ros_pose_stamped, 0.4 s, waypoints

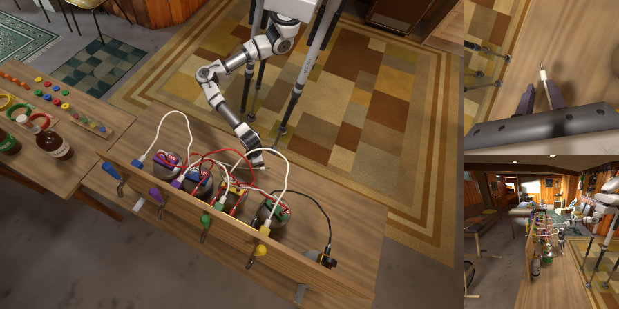R 645 147 92, -20 28 -94, 83 56 0, 28. Base. Camera 1172 204 1085, -44 -17 -88, -45 89 5
pose: {position: {x: 0.6454, y: 0.1472, z: 0.0917}, orientation: {x: -0.460, y: -0.871, z: -0.079, w: 0.155}}
gripper: {position: 0.0279}
base: {forward: 0.0000, left: 0.0000, turn_left: 0.000}

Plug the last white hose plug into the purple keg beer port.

pose: {position: {x: 0.6396, y: 0.1617, z: 0.0139}, orientation: {x: -0.443, y: -0.877, z: -0.086, w: 0.166}}
base: {forward: 0.0002, left: 0.0000, turn_left: 0.000}
